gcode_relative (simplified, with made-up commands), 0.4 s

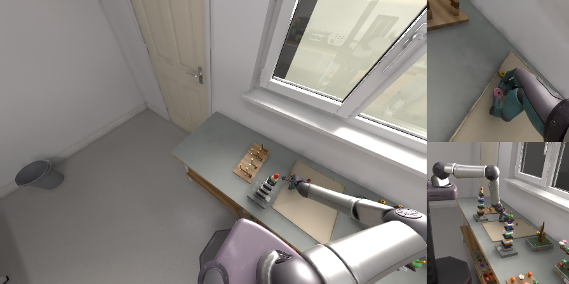R 586 0 3, -1 0 -100, 99 10 -1, 12, tips 17 27 106, 18 65 107, 6 44 71, -10 40 62, -21 40 56. Base. Camera 2 198 932, 47 37 -80, 61 -79 0

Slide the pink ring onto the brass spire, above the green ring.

G91 G1 X-0.1 Y0.5 Z32.0 A0.0 B0.0 C0.0 S0.0
M100 (thumb) -0.4 1.3 -0.1
M100 (middle) 0.0 0.0 -2.6
M100 (ring) 0.0 0.0 -2.2
M100 (little) -0.5 -0.4 -1.8
